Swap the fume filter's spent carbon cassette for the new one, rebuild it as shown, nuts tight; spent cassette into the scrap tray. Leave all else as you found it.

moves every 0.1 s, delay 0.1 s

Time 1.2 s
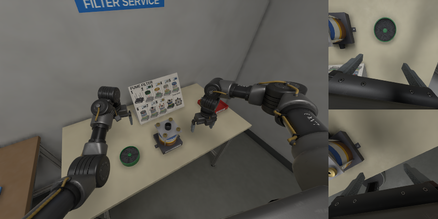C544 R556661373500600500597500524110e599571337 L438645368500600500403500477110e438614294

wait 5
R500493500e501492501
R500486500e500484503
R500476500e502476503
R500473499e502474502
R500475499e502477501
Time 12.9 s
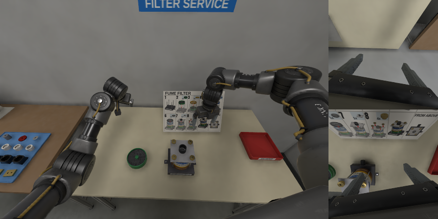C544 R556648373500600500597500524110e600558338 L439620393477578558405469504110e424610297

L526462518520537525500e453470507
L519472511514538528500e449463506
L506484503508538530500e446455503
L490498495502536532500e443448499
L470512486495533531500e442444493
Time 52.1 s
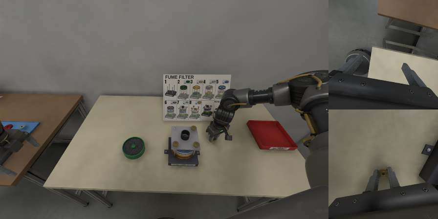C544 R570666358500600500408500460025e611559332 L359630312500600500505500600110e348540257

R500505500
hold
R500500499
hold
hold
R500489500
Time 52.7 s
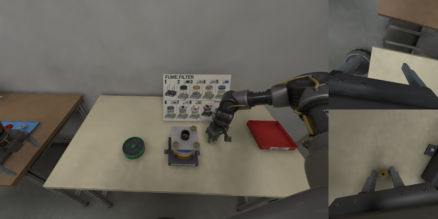C544 R570668358500600501408501460038e611560332 L359630312500600500505500600110e349540257

R500475500499504501500
R499459500499522501500
R499450498500542500500e511474493 Le500500500
R497443497500556500500e511472492
R495441495500560500500e507472493
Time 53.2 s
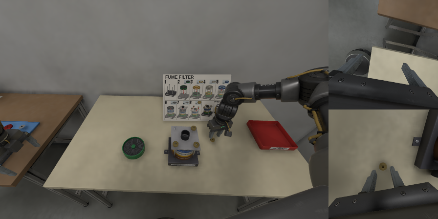C544 R570654358499600500401499485038e614554330 L358630312500600500505500600110e348540257

R491441493499562500500e502467495
R487443489499562500500e495460497
R480449484499561500500e490459499
R474455478499560500500e487467501
R468468472499559500500e483476505
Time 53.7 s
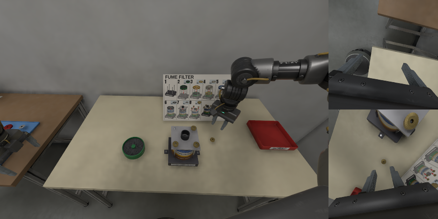C544 R565627353499600501435499576038e616537327 L358630312500600500505500600110e348540257

R463481469499557500500e475477509
R460492466499556500500e468480513
R459497465499556500500e464486516
R459501466499554500500e462491517
R462504468499550501500e461496516
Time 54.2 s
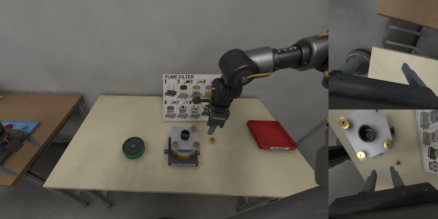C544 R548617339500600501526499596038e604526331 L359630312500600500505500600110e348540257

R471508475499541501500e467500513
R480511483499531501500
R490512491499520501500
R496511496499511500500
R499508499500505500500
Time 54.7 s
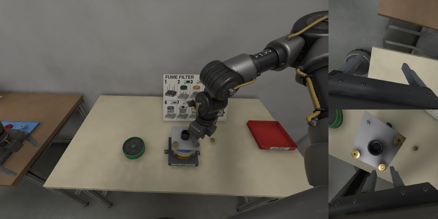C544 R535621328500600500578500562038e590527337 L359631312500600500505500600110e349540257

R500506499
hold
R500501500
hold
hold
hold
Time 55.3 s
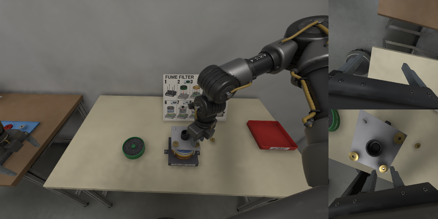C544 R535624328500600500581500559038e588529338 L359630312500600500505500600110e349540257

R500507500
R500513501
R500517501
R500515501
R500510500
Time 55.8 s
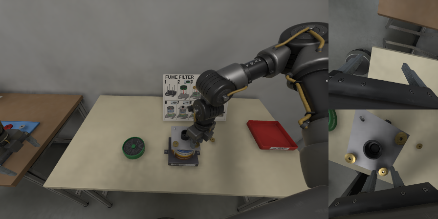C544 R535629328500600500581500559038e588532339 L359631312500600500505500600110e349540257

hold
R500500499500501500500
R501500499500501500475
hold
hold
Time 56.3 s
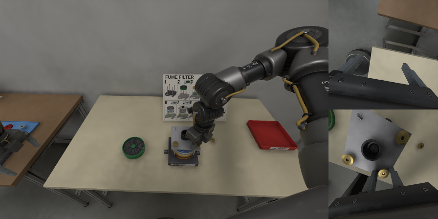C544 R535630328500600500581500558028e587534340 L359630312500600500505500600110e349540257

R500500500
hold
hold
R500500500500475500500
R500500500500451500500e501499500
R500500500500436500500
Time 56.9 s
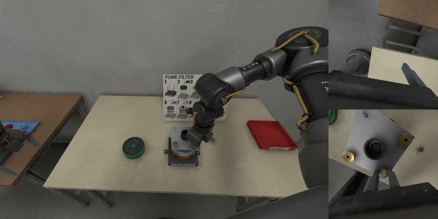C544 R535630328500600500569500573024e587534340 L359630312500600500505500600110e349540257

R500499500500435500500
R500499501500434500500e501499500
R500499501500434500500
R500499501500434500500
R500499501500434500500e502499500
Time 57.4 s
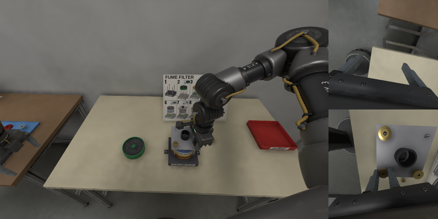C544 R534631328500600500467500594024e587534340 L359631312500600500505500600110e349540257

R500499501500434500500
R500499502500434500500
R500499502500435500500e499497499
R500499502500435500500
R500499502501435500500
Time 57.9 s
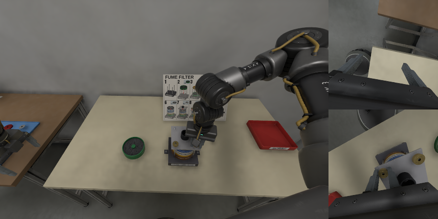C544 R535630328500600499401500513024e588535340 L358630312500600500505500600110e348540257

R500498502501434500500
R499498502501434501500e499498499
R499498502500435501500
R499498502500435501500
R499498502500434501500
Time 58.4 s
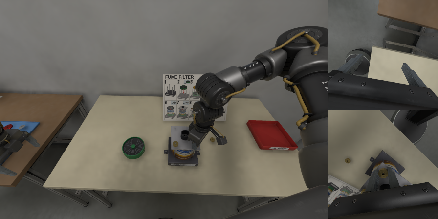C544 R535630328500600500443500418024e587534340 L358630312500600500505500600110e348540257

R499498501500434501500e500498499
R498498501500435501500
R498498501500435501500
R498498501500434501500e500497499
R499498501500434501500
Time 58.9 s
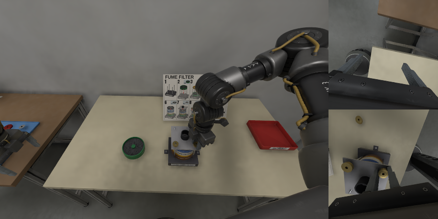C544 R535630328500600500548500412024e588535340 L358630312500600500505500600110e348540257

R499498500500434500500
R499497500500434500500
R499497500500438500500
R499497500500459501500
hold
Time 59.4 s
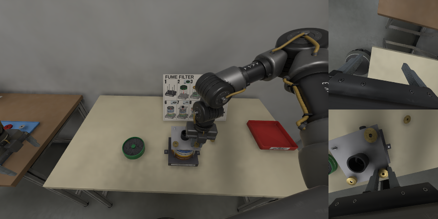C544 R535630328500600500600500499024e588535340 L358630312500600500505500600110e348540256

R499497500500496500500
hold
hold
R499497500501501500510
R500497500501505500509e500495499
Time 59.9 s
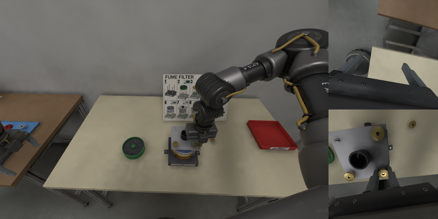C544 R534630328500600500600500507024e588535340 L358630312500600500505500600110e348540256

R500498500500525500500
R501501499500548500500
R501501499500563500500e501499501
R501501500500566500500
R500500500500566500500e499496500
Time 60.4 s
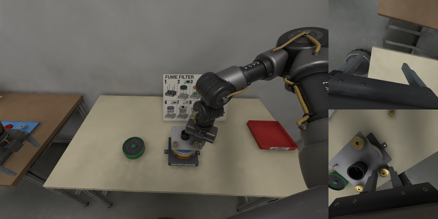C544 R535630328500600500584500446033e588535340 L359631312500600500505500600110e348540257

R500501499500566500500
R500500499500567500500
R500500500500567501500
R501500500500567501500e501499499
R501500500500566500500
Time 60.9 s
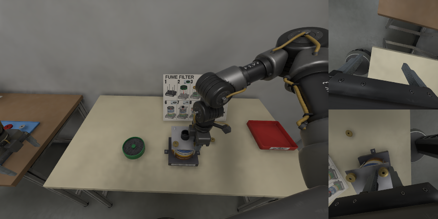C544 R535630328500600500488500401033e588534340 L359630312500600500505500600110e349540257

R500500500500566500500
R499500500500567500500e501499501
R500500500500567500500
R500500500500566500500
R500501500500566500500e499498500
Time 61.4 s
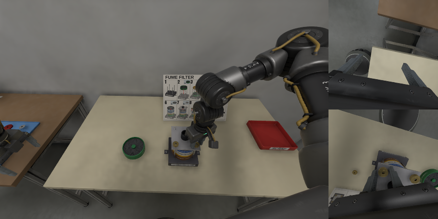C544 R535630328500600500405500468033e588534340 L359631312500600500505500600110e349540257

R500500500500566500500
R500500500500567500500
R500500499500567500500
R500500500500566501500e500499499
R500500500500566501500
